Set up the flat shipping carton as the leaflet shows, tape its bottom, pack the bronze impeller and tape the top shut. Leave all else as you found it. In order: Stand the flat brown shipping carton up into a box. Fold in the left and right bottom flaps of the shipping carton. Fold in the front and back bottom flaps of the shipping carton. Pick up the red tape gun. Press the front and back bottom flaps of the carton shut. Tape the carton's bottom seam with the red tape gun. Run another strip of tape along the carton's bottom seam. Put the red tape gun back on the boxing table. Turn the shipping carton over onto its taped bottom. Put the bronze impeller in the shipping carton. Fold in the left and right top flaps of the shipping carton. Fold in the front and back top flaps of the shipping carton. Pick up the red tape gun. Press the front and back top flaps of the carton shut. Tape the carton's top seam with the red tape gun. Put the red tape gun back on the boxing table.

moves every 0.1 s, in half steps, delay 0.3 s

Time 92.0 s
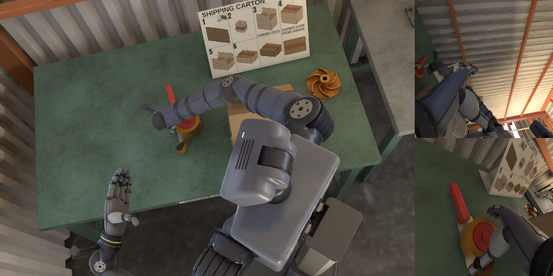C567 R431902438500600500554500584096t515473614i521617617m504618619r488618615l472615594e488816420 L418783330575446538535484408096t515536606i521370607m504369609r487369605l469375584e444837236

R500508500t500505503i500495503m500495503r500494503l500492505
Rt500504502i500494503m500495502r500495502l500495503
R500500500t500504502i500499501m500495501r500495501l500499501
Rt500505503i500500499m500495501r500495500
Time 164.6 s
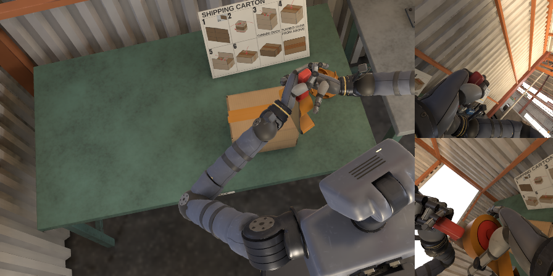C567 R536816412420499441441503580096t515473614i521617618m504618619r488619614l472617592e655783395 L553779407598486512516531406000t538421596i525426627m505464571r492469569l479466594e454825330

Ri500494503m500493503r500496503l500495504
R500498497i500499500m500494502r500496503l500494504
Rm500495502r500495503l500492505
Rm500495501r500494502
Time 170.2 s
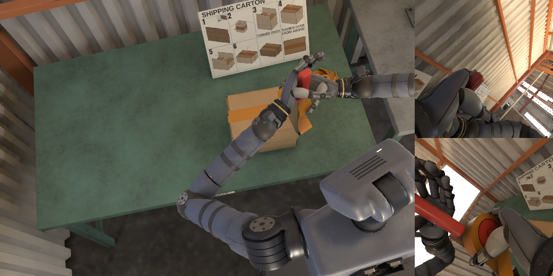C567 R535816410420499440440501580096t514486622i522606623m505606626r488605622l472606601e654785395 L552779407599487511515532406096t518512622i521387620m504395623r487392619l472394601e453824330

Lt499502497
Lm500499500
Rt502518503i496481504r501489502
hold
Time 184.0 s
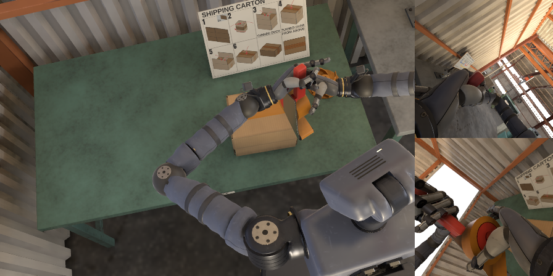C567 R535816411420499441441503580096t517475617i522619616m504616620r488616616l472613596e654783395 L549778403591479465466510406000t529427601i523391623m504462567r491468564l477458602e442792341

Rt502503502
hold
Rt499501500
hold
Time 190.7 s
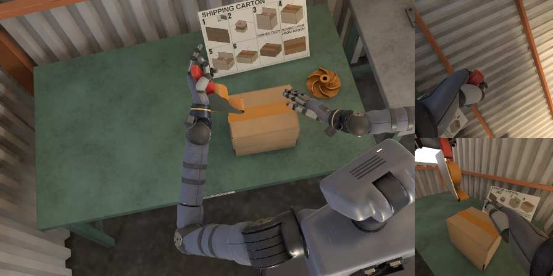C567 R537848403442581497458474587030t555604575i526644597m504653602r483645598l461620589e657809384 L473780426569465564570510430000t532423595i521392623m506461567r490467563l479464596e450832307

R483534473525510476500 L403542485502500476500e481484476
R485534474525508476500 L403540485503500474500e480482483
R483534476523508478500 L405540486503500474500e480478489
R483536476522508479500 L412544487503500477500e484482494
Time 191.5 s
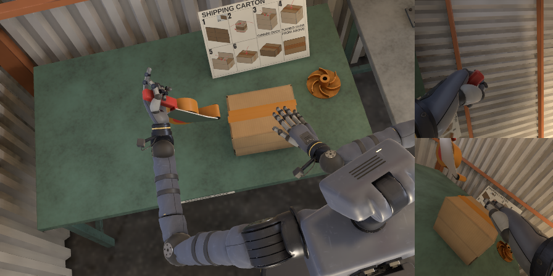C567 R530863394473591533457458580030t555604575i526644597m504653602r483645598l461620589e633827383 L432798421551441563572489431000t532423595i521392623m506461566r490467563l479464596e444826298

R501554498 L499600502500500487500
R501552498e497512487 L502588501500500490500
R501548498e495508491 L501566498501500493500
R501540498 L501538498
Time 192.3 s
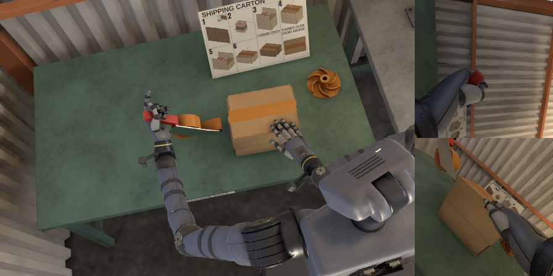C567 R529883393479590539456456578030t555604575i526644596m504654602r483645597l461621588e627834377 L425829421542434562569480431000t532423595i521392623m506461567r490467563l479464596e451833305

Ri501497503 L499500504
Ri501496504m501497504l500497503
Rm501496505r500497504l499498500
Ri501497504r500496504l500496503
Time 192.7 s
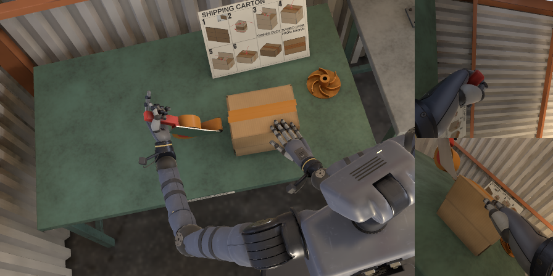C567 R529885393478588541457453577032t555604575i526646593m504656599r482647595l460624584e626835376 L425829420542434562569480431000t532423595i521392623m506461567r490467563l479464596e451833306

Rm501495506r500496505l500497501
Rm501494506l500498500
Ri501495506r500495506l500498501 L499498504
Ri501494507
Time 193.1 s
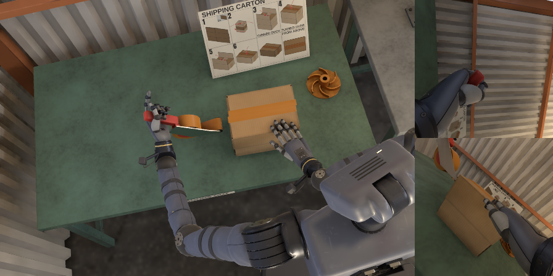C567 R529885393478588542457453577032t555604575i526646593m504656599r482647595l460624583e626836376 L425829420542434562569480431000t532423595i521392623m506461567r490467563l479464596e451833306

Ri501493508l500498503 L499498504
Ri501493508r500494507
Ri501493508m501494507r500493507l500498503
Ri501492508l500498503 L500500503
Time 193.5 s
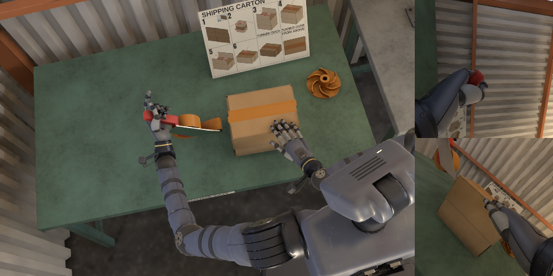C567 R529885393477588542457452577031t555604575i527646594m504655599r482647595l460623582e626836376 L425829421542434562569480431000t532423595i521392623m506461567r490467563l479464596e451832306

Ri501492508m501494507r500493507l500498504 L506506505498500496500
R504518498491500495500i501492508m501494507 L514512509499500494500
Rm501494507r500493507l500497504 L521512512501500493500
Ri501492509m501493507r500493508l500497503 L528508513
Rm501493507r500493508l500498503 L531498510
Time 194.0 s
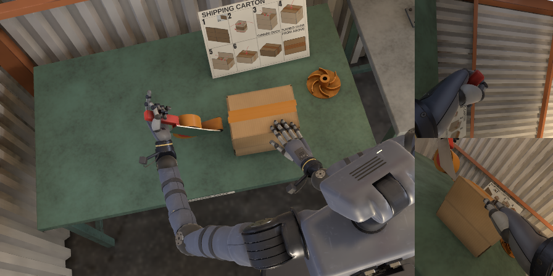C567 R529885393477588542457452577030t555604575i527644596m504654601r482645596l460623584e627835376 L426830421541433562569479431000t532423595i521392623m506461567r490467563l479464596e451833306

Rr500493508l500498503 L531490507498500496500
Rm500494507r500494507 L523488506
Rm500493507l500499502 L521490507m500498496r501497497
Rm501494507r500494506 L516494508r502497497
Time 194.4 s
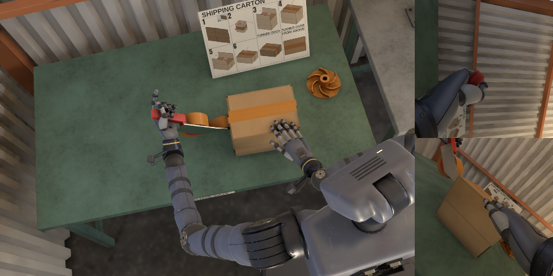C567 R529885393477587543458451576029t555604575i527644597m505653602r482645598l460623585e626836376 L431831423540432562569478431000t532423595i521392623m506461567r490467563l479464596e454835307

Rr500495505l500498502 Li499500500m499498495
Rl500498502 L511500506m499499493
Rr501494506l500499501 Li499501500m499500492r500498495
Lr499498494
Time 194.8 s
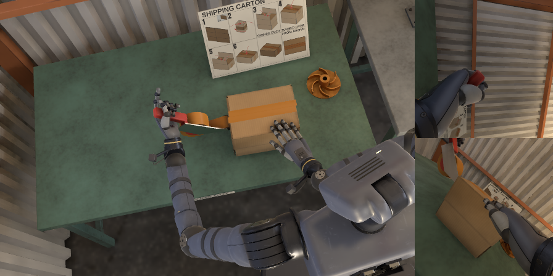C567 R528885393477587543458451576029t555604575i527643597m504653602r482645598l460623586e626836376 L433829423543434562569480431000t531423595i521392623m506461567r491467564l479464596e454836305

Rr501495505 L508494506
Rm501495506l500499500 L508488506
Ri501493507m501495505l500499500 L508480506
Rm501494506l500499499 L508474506
Rm501493507l500499499 L506472505
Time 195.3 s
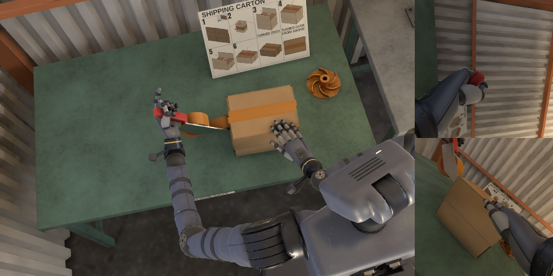C567 R528885393477587543458451576029t555604575i527643597m504653603r482644598l460622586e626836376 L434829423543434562569480431000t531423595i520393623m505461567r491467563l479465596e454835305

Rm501495505r500496504l500500499 L506472505
Ri501494506l500500498 L503476505502498488500
Rl500501497 L501480506501498493500
Rm501495505l499502496 L501480506500498497500
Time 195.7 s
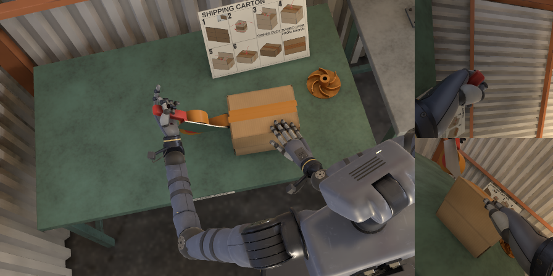C567 R528885393477587543458451576029t555604575i527643597m504653603r482644598l460622586e626836375 L434824423543434562569480431000t531423595i520393623m505461567r491467563l479465596e453835304

Rm501495505l499502495 L502474504497500503500
Rl499502495 L510466503496500507500
Rl499503494 L522458505497498510500m500498496r499497497l501501499
Rl499503494 L533460507498498512500m500498495l501502498
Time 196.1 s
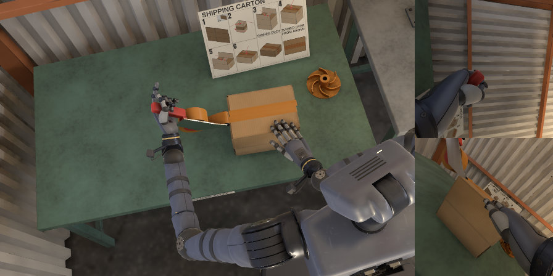C567 R529885393477587543458451577030t555604575i527644596m504654602r482645597l460623585e626836375 L434820423544435562570482431000t532423595i520393622m505461567r491467563l479465596e452834303

Rl499503494 L538462508497500513500r499498496l502502497
Ri501492508r500495506l500501498 L542470509497500513500i499501500m500499493r499498495
Rm501494507l500500501 L542476509497500513500m500500492r499499494
Ri500492509 L539490509498500512500r499499493l501500500
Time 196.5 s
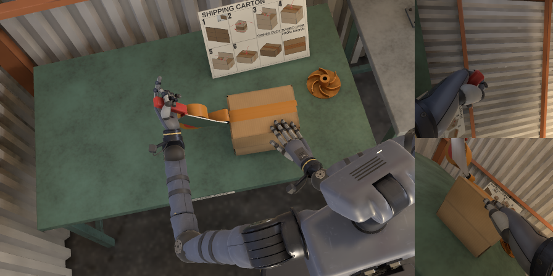C567 R529885393477587542458452577030t555604575i527644596m505654601r483645597l460625582e627836375 L439812424550440563572488432000t532423594i520392622m506460567r491466564l479465595e450833301

Rr500494507 L531500507498500512500
Rm500493507l500499501 L517510504498500509500
Rl500498502 L505514504498500506500
Rm500493507 L507514504498500506500
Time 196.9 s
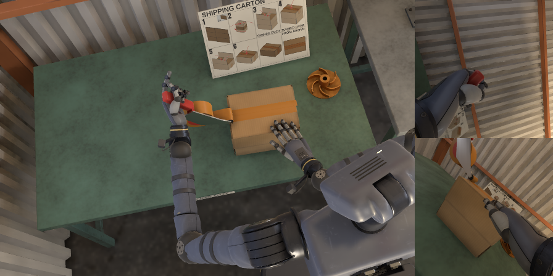C567 R529885393477587542458452577030t555604575i527644596m505654601r483646596l460625583e627836376 L448808425555446564573494432000t532423594i519393622m506461566r490467563l480466594e452834301

Ri500492508 L518508507496500507500m499498496r500497497l501501499
Rm501493507r500494506 L532502508497500510500m498498495r500497498l501502498
Rl500499501 L539498509497500513500l501502497
R504520498m501493508 L544496510497500513500i499502500m498499493r500498496
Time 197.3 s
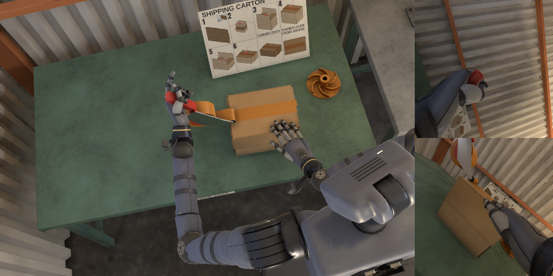C567 R529885393477587543458451577030t555604575i527644596m504654601r482645597l460623584e627836376 L450809425557448564573496432000t532422594i519392622m506461566r491468564l480466594e452835301

Ri500492508l501499501 L541494510497500513500m498500492r499498495l500501498
L532496508498500512500r499499493l500501498
Rl501499502 L523498506498500509500
hold
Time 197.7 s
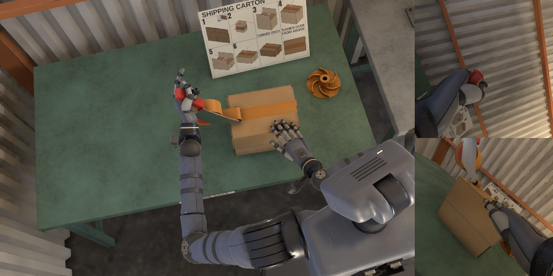C567 R529885393477587543458451576030t555604575i527644597m504654602r482645597l460623584e626836376 L459808426560453564573500432000t532422593i518393622m505460567r491467565l480467592e455837301

Rl500499502
Rm500493507l500499501 L499506504m502498495r499497497l500501499
Lm503498494l500501498
L503504505498500506500m503499493r499498496l500502497
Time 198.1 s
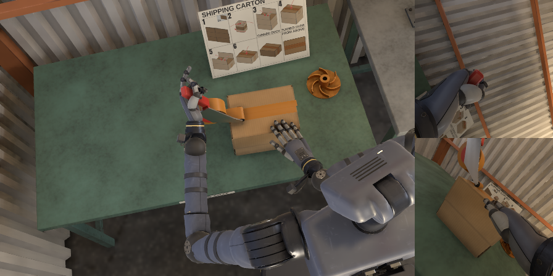C567 R529885393476587543458451576030t555604575i527643597m505653602r482645597l460623585e627836376 L463807427562455565573502432000t532422593i518394622m504461567r491467564l480468590e457838302

L518498507498500509500i499501499r499499495
L539494509499500514500m500500492r499499493l500501498
Rl500499501 L567488513496500520500m498500492r498499493l500501498
L585484516494500526500
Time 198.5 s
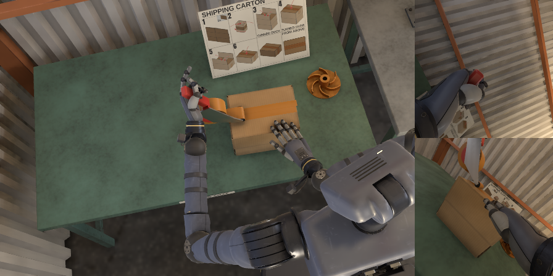C567 R529885393477587543458451576029t555604575i527643597m504653602r482645598l460623585e627836376 L464807427562456565573502432000t532422593i518393622m507460567r491467565l479469588e457838302

L595484516496500527500
Rr500495505 L597488518497500529500m499498496r500497497l500501498
L598492519496500527500m499498495r501497497
L600494517494500529500m499499494l499501497
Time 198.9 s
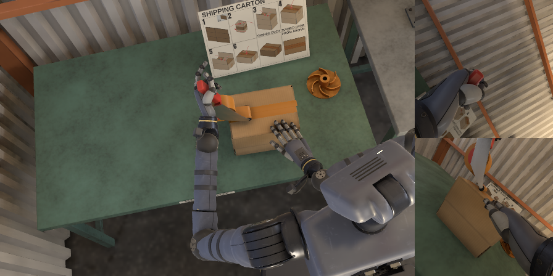C567 R529885393477587543458451576029t555604575i527643597m504653602r482645598l460623585e627836376 L479804429568466565572511431000t532422593i517394621m506461567r490468564l479470586e461841304

Ri501492509 L598498516496500527500i499501499m499500492
L597502518496500527500r500498494
Rl500498502 L598506519496500527500r499499494l500501499e539510532
L598510519494500526500e539508532
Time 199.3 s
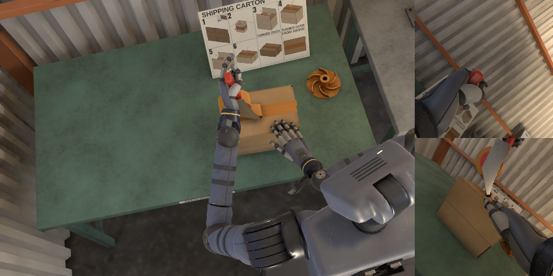C567 R529885393477587543458451576029t555604575i527643597m504653602r482645597l460623585e627836376 L501802431573480566569523431000t532422593i517394621m505460567r491467565l478470584e470845309

Ri500491509 L598516519495500525500m500498495r498498496l500501498e546508530
Ri500490509 L598522519495500525500m501498494l499501498
L597528520495500525500i500501499m501499493r498498496l499501497
Ri500492507 L597532520494500523500
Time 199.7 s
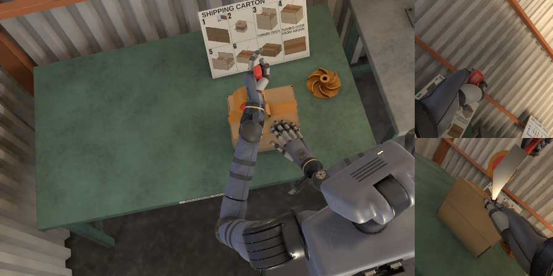C567 R529885393476587543458451576029t555604575i527644597m504653602r482645597l460623585e627836376 L522802433575496566563534431000t532422593i516395620m505461567r491467564l478471583e479847316

Rm501494506l500499501 L597536520495500522500m499499492r499498495l500501499
L596538522495500519500r500498495l501500500
L594542521495500519500
L596544519496502517500e559498520
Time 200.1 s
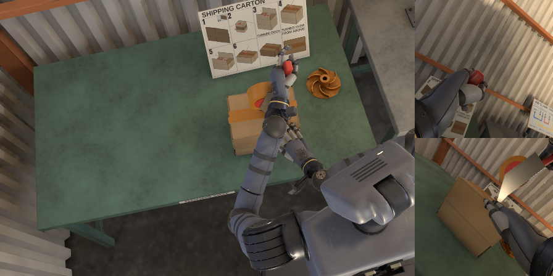C567 R529885393476587543458451576029t555604575i527643597m504653602r482644598l460622585e627836376 L542806436573514567555546430000t532422594i516396619m506460567r490467564l476471581e489848322

Ri500492508l500499502 L596546519496502515500e542492527
L590544520497500513500e534486531
L574538517498500509500e531488525
Rr499496505l500498502 L554530513499500502500e527494514
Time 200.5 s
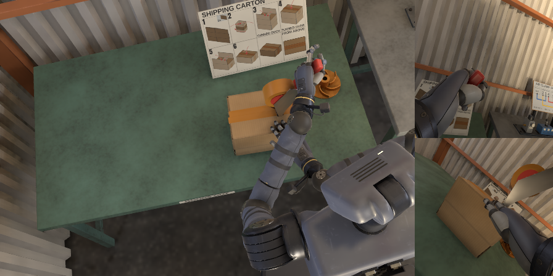C567 R529885393477587543458451576029t555604575i527643597m505653602r483644598l460623585e626836376 L562813438568532566543555428000t532423594i516396619m505461566r490467563l476471581e499847328

Ri500492509m500495506l500497503 L529518509e523502501
Rl500498502
Rl500499500 L499508504
Rr499496504
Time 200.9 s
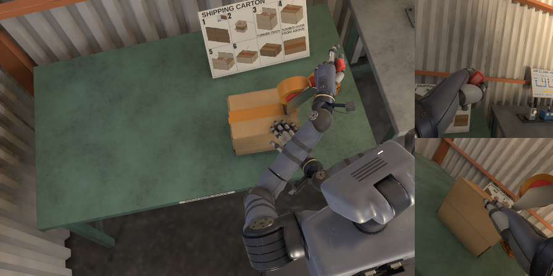C567 R529885393477587543458451576029t555604575i527643597m505653602r482645598l460623586e626836376 L576820440563543565535559427000t532423594i516396619m505461566r490467563l476471581e502843337

Rr499497503 L501510506500500487500
Rl500498502 L515514510500500490500e519504495
Ri500492508m500495505r500496504 L531520513499500494500e523496506
Rl500499502 L543522514500500497500e527492514
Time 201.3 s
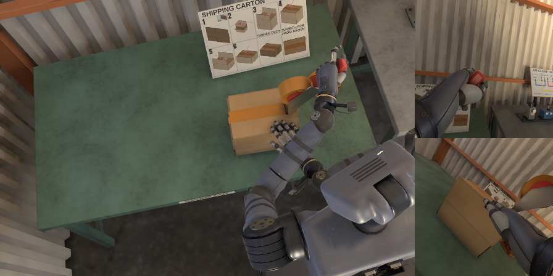C567 R529885393477587543458451576030t555604575i527644597m504653602r482645598l460622585e627836376 L577820440563543565535559427000t532423594i516396619m505461566r490467563l476471581e503843337

Rl500499502 L548520514500498500500e528488520
L540512512500498503500e514480527
Rm501494506r500496505l500499501 L531504510499500507500e503474531
Rl500499501 L529510509498500509500e505472532
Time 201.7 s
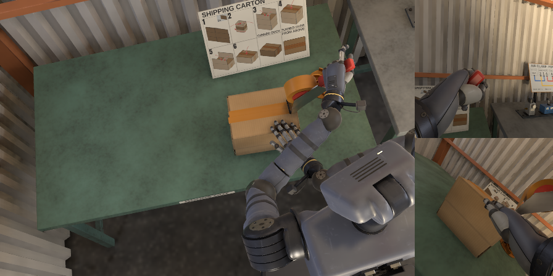C567 R529885393476587543458451576030t555604575i527644597m504654602r482645597l460623585e627836376 L584823441560548565531561427000t532423594i516396619m505461566r490467563l476471581e504840341

Ri500491509 L535520508500500510500m500499497r500497497e511472530
L538528508498500512500m500498495r501497497l500501498e514470530
Rr500496504 L536532506497500516500i500501499r501497496l500501497e514470530
Rm500494507l500499502 L531538507496500517500m500499493r501498495e513470529
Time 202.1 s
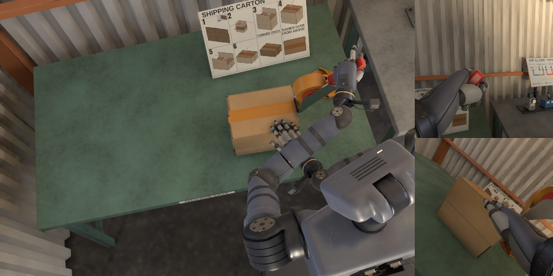C567 R529885393477587543458451576030t555604575i527644596m504654601r482645597l460623585e627836376 L591826443555552565527562427000t532422594i516396619m505461566r490467564l476471581e506834348

L525538505497500516500m499500492r500499494e512472526
Rr500495505 L507532504497500513500r499499493l500500498e500478518
Rl501497504 L493522502497500510500e489484514
Rl500498501 L476506501e469482516
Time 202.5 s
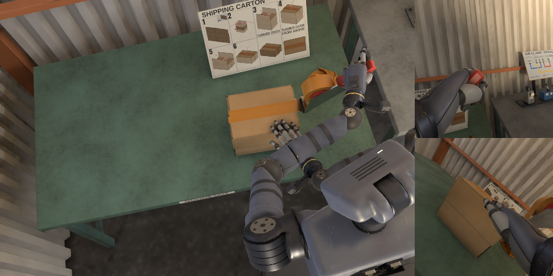C567 R529885393476587543458451576030t555604575i527644597m504654602r482645597l460623585e627836376 L599834444551557564522564426000t532422593i516397618m506460567r492467564l476472579e509829354

Rl501496504 L467492496e456476518
Rl500499500 L468488497e459474518
L477492499e470478514
Rr499496504l500500499 L485498503m500498497r499497497l501500499
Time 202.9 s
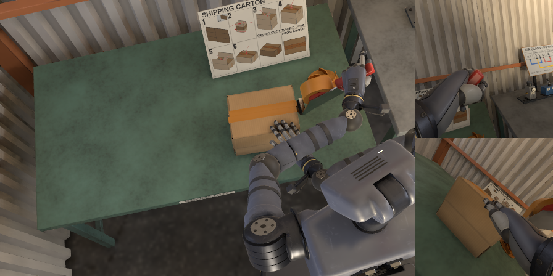C567 R529885393477587543458451576029t555604575i527643597m504653602r483645598l460623586e626836376 L597837444548559565520565426000t532422593i516397618m505461566r491468563l475472577e508826357

Rm500495505l500500499 L489500504m500498495r499497497l500500498
Ri499492508l500500499 Li500501499
Rl500500498 Lm500500492r499498495l500501498
Rl500500498 Lt499494494m499500492r499499494l500501498
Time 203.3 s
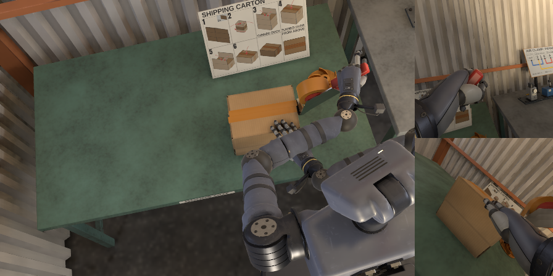C567 R529885393477587543457451576029t555604575i527643597m505653603r482644598l460622586e626836376 L593835443549559564520564426000t532421593i516397618m506461568r491468565l475472577e502823359

Rl500500498 L496502502498502509500i499500499l500500498
Rm500495505r500496505l500500497 L493502502498502512500
Rl500501496 L490504502497500513500
Ri500492508m500495505r500496505l500499498 L490506502497500513500
Rl499503494 L490506502497500513500
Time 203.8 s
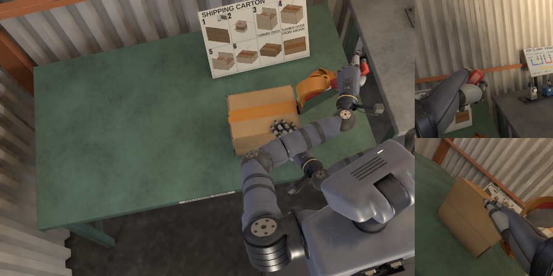C567 R529885393477587543457451576029t555604575i527643597m504653602r482644598l460623586e626836376 L593835443549559564519564426000t533421593i516398616m506461567r491468566l475472574e501823359

Rr500496504l499502499 L490504502497500513500
Rl499502499
Rl501498505
Rr499495505l501498503
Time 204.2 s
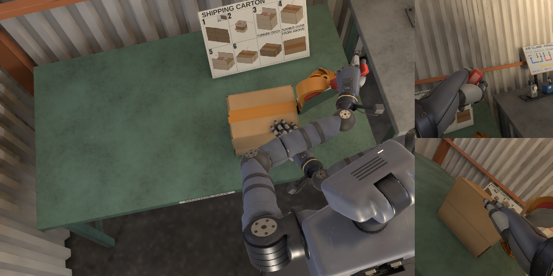C567 R529885393476587542457452576030t555604575i527644596m504654601r482645597l460624581e627836376 L593836443548561563518564425000t533421592i515398616m506461568r491468566l475471574e501822359

Ri499491509m500494507l501498503
Rr499495506
L489506504
Rl500499502 L489512504
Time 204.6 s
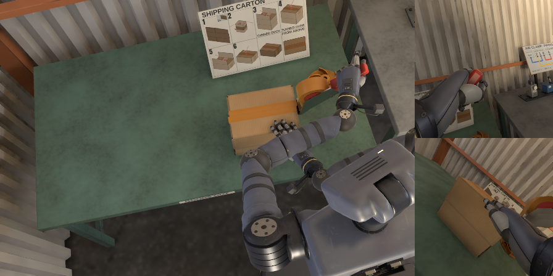C567 R529885393476587542457452576030t555604575i527644596m504654601r482645597l460624584e627836376 L593836443548561563517564425000t533421592i515398616m506461568r491468566l475471574e501822359

L490520502
Ri499491509r500496505 L492526504
L492526504
Rm500493507r499497504 L492526504
Ri499491510r499495505 L492522504
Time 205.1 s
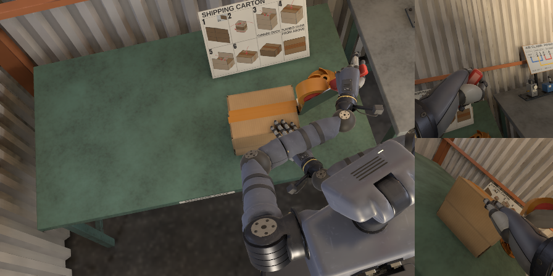C567 R529885393476587542457452576030t555604575i527644596m504654601r482645597l460624584e627836376 L592838443548561563518564425000t533421592i515398616m506461568r491468566l475471574e501823359

Rl500498501 L492516504
Rr500495505 Le495488509
Ri499491509l500499500
Ri499490509r500496503 L489502504
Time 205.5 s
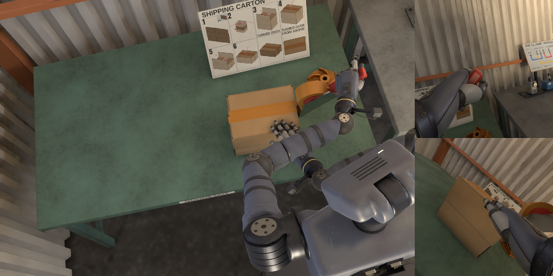C567 R529885393476587543457451576030t555604575i527644597m504653602r482645597l460623585e626836376 L593843443548561563517564425000t533421592i515398616m506461568r491468566l475471574e502825357

Rr500497503l500501500
Ri499492508m500495506r500497502l500500501
Rr500497502l500500501 L486496504499500507500
Ri499492508r500497501 L480488502500500503500
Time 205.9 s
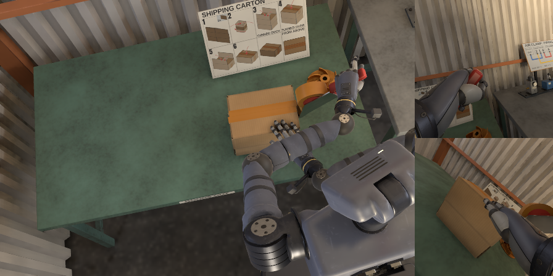C567 R529885393476587543457451576029t555604575i527643598m504653603r482644599l460622585e626836376 L593844443548561563517564425000t533421592i515398616m506461568r491468566l475471574e502825357

Rm500495505r499498500l500500499 L472476500501500496500
Ri499492508m500496504r499499499l500499501 L466468500500500490500
Rr499497501l500499500 L463464501502500488500
Rm500494506r499500498 L464464499502500488500e467496496
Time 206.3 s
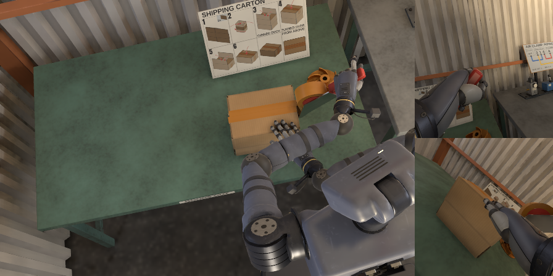C567 R529885393476587543457451576029t555604575i527643597m504653602r482645598l460623585e626836376 L592842443549559564519564426000t533421592i515398616m506461568r491468566l475471574e501825357

Rr500501498 L472472500502500491500e473494498
Rr500498503l500500501 L477480502501500496500e479492501
Rm500493507r500501501l501499502 L486490501
Ri500490510r500502500l501499502
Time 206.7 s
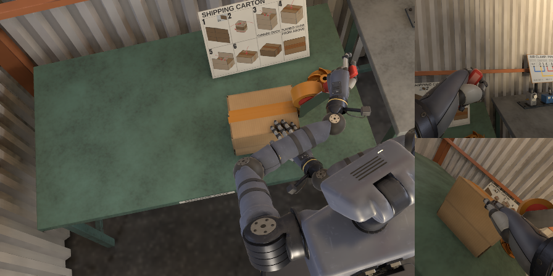C567 R529885393476588542457452576030t555604575i527644596m504654601r482645595l460623584e627836376 L586835442557550565529562427000t533421592i515398616m506461568r491468566l475471574e495827354

Rm500493508r501499503
Rl500498502
Ri499489510l500498502
R504512498m500492508l500498502 L502498504499498504500
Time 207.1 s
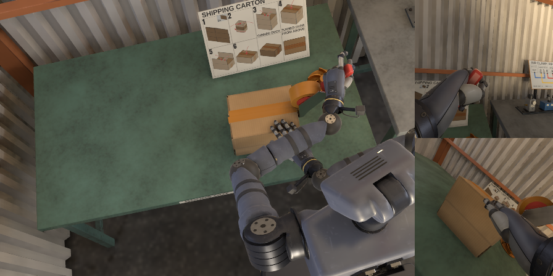C567 R529885393476588542457452576030t555604575i527644596m504654601r481647594l460624584e627835376 L584832442560546565532560427000t533421592i515398616m506461568r491468566l475471574e492827354

R504506498i499489510m500492508l500498502 L509494505498498499500
R503494500i499489511r501498502l500498502 L519484505499500494500
R504484498i499489511e500490513 L525472505500500487500m500498495l500500499e517486517
R504472498m500495506r500500499l500501500e500488516 L522454502500500484500m500499494l500500498e508474525
